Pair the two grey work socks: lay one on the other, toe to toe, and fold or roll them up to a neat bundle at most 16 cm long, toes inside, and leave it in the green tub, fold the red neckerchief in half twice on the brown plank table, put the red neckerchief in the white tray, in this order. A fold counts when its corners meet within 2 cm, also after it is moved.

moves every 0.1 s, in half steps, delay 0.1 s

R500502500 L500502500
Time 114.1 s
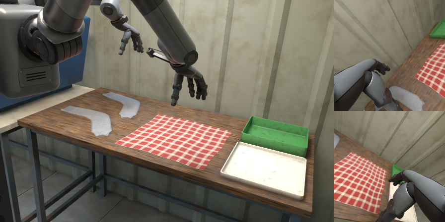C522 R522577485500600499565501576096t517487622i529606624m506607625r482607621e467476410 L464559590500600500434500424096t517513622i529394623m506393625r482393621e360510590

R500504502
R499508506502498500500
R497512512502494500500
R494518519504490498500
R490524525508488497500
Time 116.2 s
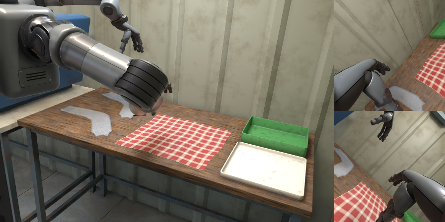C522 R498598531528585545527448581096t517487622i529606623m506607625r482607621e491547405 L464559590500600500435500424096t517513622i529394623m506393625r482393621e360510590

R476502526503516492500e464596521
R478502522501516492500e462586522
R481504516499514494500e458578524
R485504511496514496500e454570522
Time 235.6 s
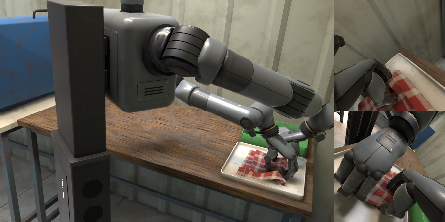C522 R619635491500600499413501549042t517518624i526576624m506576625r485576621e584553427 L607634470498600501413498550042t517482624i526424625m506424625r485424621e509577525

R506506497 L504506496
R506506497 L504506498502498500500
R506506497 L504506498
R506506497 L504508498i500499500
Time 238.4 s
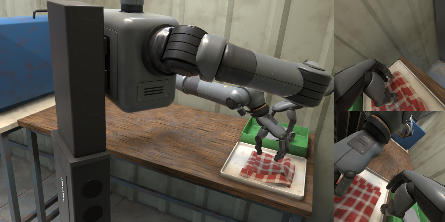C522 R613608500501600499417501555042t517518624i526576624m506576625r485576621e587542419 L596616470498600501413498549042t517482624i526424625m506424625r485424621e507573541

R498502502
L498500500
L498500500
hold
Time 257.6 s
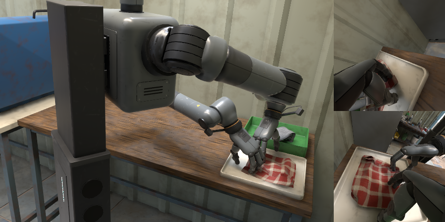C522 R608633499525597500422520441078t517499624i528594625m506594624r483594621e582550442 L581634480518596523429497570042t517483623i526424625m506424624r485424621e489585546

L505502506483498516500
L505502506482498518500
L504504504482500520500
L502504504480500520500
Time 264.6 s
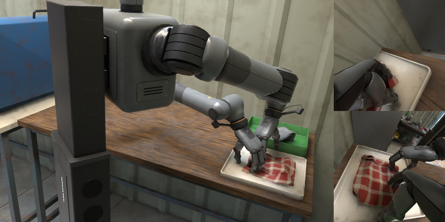C522 R609633502525597500422520441078t517499624i528594625m506594624r483594621e581551446 L582634481503600508432496573042t517483623i526424625m506424624r485424621e493581549

L502506504482500520500
L502506504484500520500
L500506502487498515500
hold
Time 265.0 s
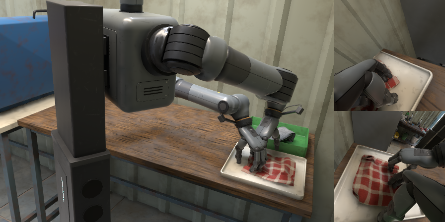C522 R609633502525597500422520441078t517499624i528594625m506594624r483594621e581551446 L583634481490599494432497573042t517483623i526424625m506425624r485424621e496579549

R500502502 L498508500m500498501
R502502504
R503504506
R505504508
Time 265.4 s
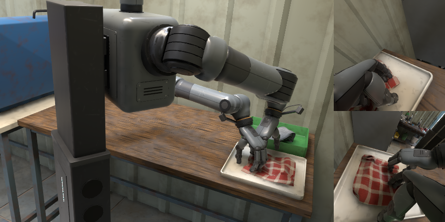C522 R609633502525597500422520441079t517499624i528594625m506595624r483594621e581551446 L583634481489599493431497572042t517483623i526424625m506425624r485424621e496579549

R505504510m500500501 Lm500497501
R503504510
R503504510 Lm500497502
R503504508m500499500
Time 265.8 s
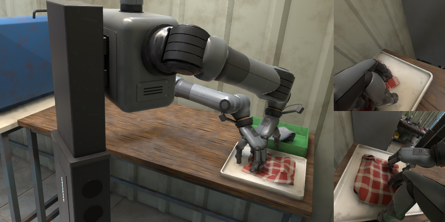C522 R610633504525597500422520441079t517499624i528594625m506596625r483595621e580551448 L583634481489599493431497572042t517483623i526424625m506425624r485424621e496579549

R503504506m500498500
R502504504
Lm500496501
Rm500498500
hold
R502500500 Lr500501500
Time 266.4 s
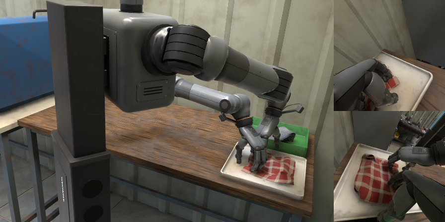C522 R610633505525597500422520440078t517499624i528594625m506594625r483595621e579551450 L583634481489599493431497572042t517483623i526424625m506424624r485424621e496579549

R502492500r500499500
R500486500 L498506500m500496501
R500484502
R500484502m500501500 L498502500
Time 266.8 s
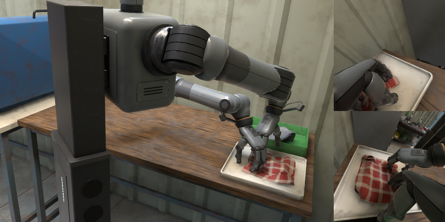C522 R610631505525597500422521441078t517499624i528594625m506593625r483594621e580550449 L583634481488599493431497572042t517483623i526424625m506424624r485424621e496579549

R500484500 L498498500r500499500
R500484500 L498494500
R500484500 L498490500
R498478500 L496476498504500498500m500502500
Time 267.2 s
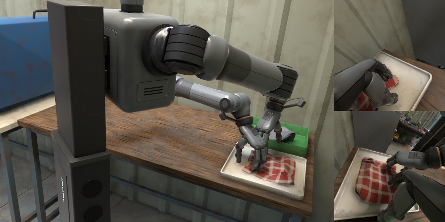C522 R611627505525597500422521441078t517499624i528594625m506594625r483594621e581549448 L582633481488599493431497572044t517483623i526424625m506421625r485424621e496578549

R500468500e511476491 L489456495507502491500m500503499
R502460500500506502500e511472493 L474450504507496485500
R506456497501518508500 L454456526502482482500
R514458497501528514500 L441470554494470476500
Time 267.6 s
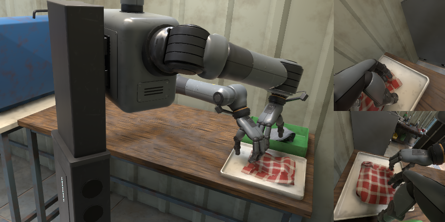C522 R611620504524597500420520443078t517499624i528594625m506594625r483594621e583545446 L579624482496600497429499571042t517483623i526424625m506423624r485423621e494578553

R520464496502538518500 L437486576487460471500
R520472496504540518500 L450502589485456471500
R518478494505538516500 L483514592485456471500
R519484492505534514500 L510522589489460473500
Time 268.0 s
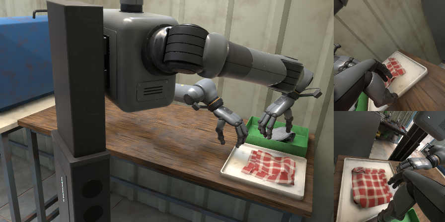C522 R615612504512599497406510468078t517499624i528594625m506594625r483594621e583543447 L569620499518598490414521546042t517483623i526424625m506424624r485423621e466585560

R519488492505530512500 L526526586492464475500
R514490495505524510500 L527526578494468476500
R510494497505518508500 L522522562496474482500
R506496497503512506500 L514514539497484488500
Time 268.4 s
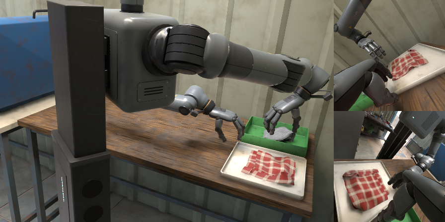C522 R618609502503600499401503488078t517499624i528594625m506594625r483594621e584542446 L575625516538592491410539522042t517483623i526424625m506424624r485423621e450591553

R502500500502506502500 L505508516
hold
hold
hold
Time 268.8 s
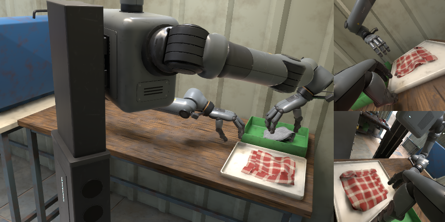C522 R618608502501600501400501493078t517499624i528594625m506594625r483594621e584542446 L576625519541591492411542517042t517483623i526424625m506424624r485423621e448593549

Rt500502500i500499500r500496500 L500496476503504506500t500495500i499505500m500505500r501506500
Rt500509501i500495501m500498500 L501490450503510514500t500490500i499510500m500510500r501510500
Rt500502500i500497500r500498500 L505482423506518520500t500493499i500504499m500502499r500505500
R500502500t500505500i500497500r500499500 L507480405508522525500t499500500i500501500m500501500
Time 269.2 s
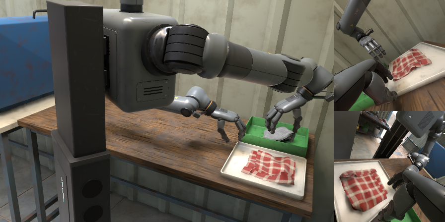C522 R618608502502600500400502493072t517504624i528591625m506593625r483591621e584542446 L576624512535593491409536522029t517476623i526431625m506430624r485431621e451593550

Rt501515500i499491500m500495500 L513482398509522527500t500498500i500503500m500504500r500503500
Rt500502500i500499500m500499500 L520486398508522525500i500503501m500504501r500503500
Rt500495500i500502500m500499500 L535492400508520523500t500496500i500503500m500504500
L551498407508518519500t501489498i500506499m500503499
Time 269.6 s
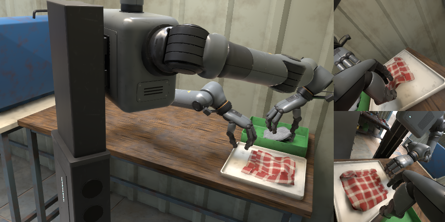C522 R618608502502600500400502493061t517511624i527586625m506590625r484590621e584542446 L579620490515599494410517539025t517474623i525433625m506433625r486433621e471591550

L569508419507512515500t500499500i500501500m500501500
L578514428505508512500t500496499i500504499m500502500
L582518432505508508500t499504501i500498500m500499500
L581518438505506508500m500499500e593442439
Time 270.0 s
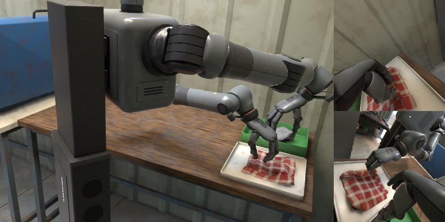C522 R618608502502600500400502493070t517504624i527589625m506590625r484590621e584542446 L594622473503600498412504548017t517469623i525437624m506435624r486433621e495585538

L568518449503504506500e584432456
L555520465502504502500e567436468
L541526484500502500500e544452478
L528530497e527466485
